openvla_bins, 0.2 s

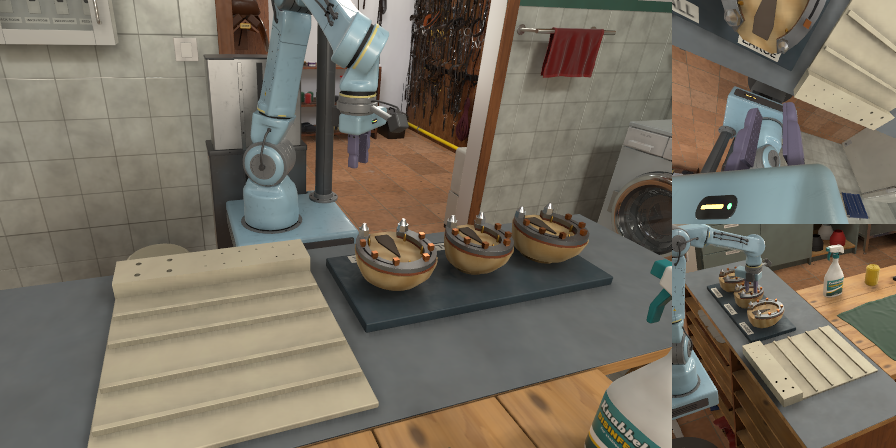R 34 -116 803, -2 90 44, -55 36 -76, 26. Base. Camera 486, 3 -90 -44

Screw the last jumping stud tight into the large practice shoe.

122 110 132 128 128 128 91 128 128 128
